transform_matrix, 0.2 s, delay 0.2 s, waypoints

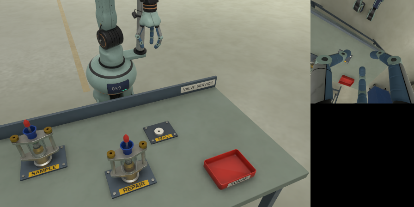R 329 105 1123, 0 0 -100, 0 100 0, 51, tips 0 -39 147, 26 15 147, -26 15 147. Base. Camera 1280 -283 1566, -73 31 -61, 40 92 0
matrix: -1.000 0.000 0.002 0.329 0.000 1.000 0.000 0.105 -0.002 0.000 -1.000 1.123; gripper: 0.051; thumb: 0.000 -0.039 0.147; index: 0.026 0.015 0.147; middle: -0.026 0.015 0.147
base: 0.000 0.000 0.000

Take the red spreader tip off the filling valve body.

matrix: -1.000 0.001 0.000 0.330 0.001 1.000 0.000 0.104 0.000 0.000 -1.000 1.162; gripper: 0.021; thumb: 0.000 -0.022 0.143; index: 0.009 0.005 0.140; middle: -0.009 0.005 0.140
